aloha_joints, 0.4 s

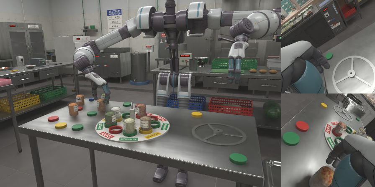R joints 45 64 -47 103 96 -61 -58, 560 -313 78, 0 0 -100, 17 98 0, 66, tips 21 15 153, 29 101 155, 6 101 154. L joints 72 87 -69 123 57 -53 47, 578 440 247, 1 0 -100, -100 -1 -1, 75, tips 21 -10 153, 30 -106 155, 6 -106 155. Torso joints 539. Base. Camera 1666 423 445, -89 -37 -25, -38 92 -3
[1.254, 1.519, -1.197, 2.140, 0.991, -0.934, 0.812, 0.63, 0.021, -0.010, 0.153, 0.030, -0.106, 0.155, 0.006, -0.106, 0.155, 0.780, 1.116, -0.814, 1.804, 1.681, -1.065, -1.019, 0.55, 0.021, 0.015, 0.153, 0.029, 0.101, 0.155, 0.006, 0.101, 0.154, 0.539, 0.000, 0.000, 0.000]

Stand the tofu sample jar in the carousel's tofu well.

[1.254, 1.519, -1.197, 2.140, 0.991, -0.933, 0.812, 0.64, 0.021, -0.010, 0.153, 0.030, -0.106, 0.155, 0.006, -0.106, 0.155, 0.764, 1.103, -0.820, 1.785, 1.669, -1.049, -1.037, 0.44, 0.022, 0.021, 0.153, 0.029, 0.093, 0.155, 0.006, 0.093, 0.154, 0.539, 0.000, 0.000, 0.000]
